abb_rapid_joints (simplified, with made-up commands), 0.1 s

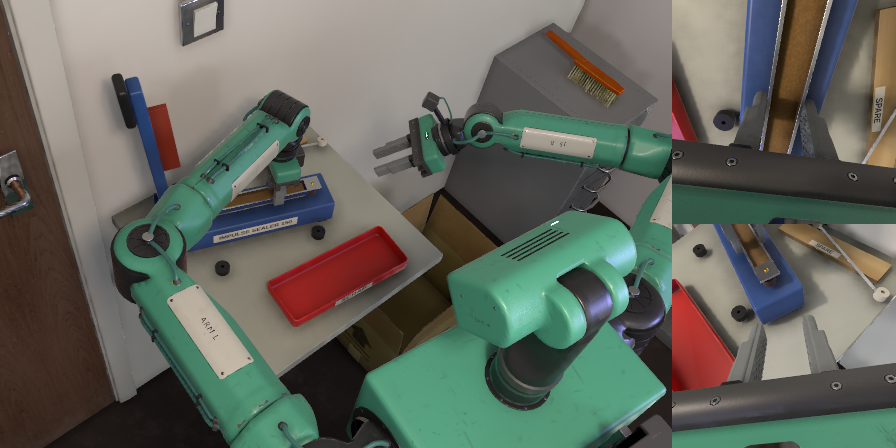R joints 85 69 -94 114 -72 31 -29, 594 -228 136, 41 70 -58, 86 -51 0, 35. L joints 89 9 -92 72 89 -87 -37, 657 -31 83, 1 1 -100, 98 -19 0, 31. Torso joints 564. Base. Camera -94 466 1216, 45 -40 -80, -53 -84 12
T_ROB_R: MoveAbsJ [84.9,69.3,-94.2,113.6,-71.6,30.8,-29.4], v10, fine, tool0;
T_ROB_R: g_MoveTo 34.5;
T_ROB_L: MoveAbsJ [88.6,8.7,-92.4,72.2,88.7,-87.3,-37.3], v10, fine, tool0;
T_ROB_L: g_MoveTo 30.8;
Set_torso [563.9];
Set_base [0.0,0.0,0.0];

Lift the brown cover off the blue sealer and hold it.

T_ROB_L: MoveAbsJ [89.1,8.7,-91.9,72.2,89.0,-88.0,-37.3], v60, fine, tool0;
T_ROB_L: g_MoveTo 20.5;
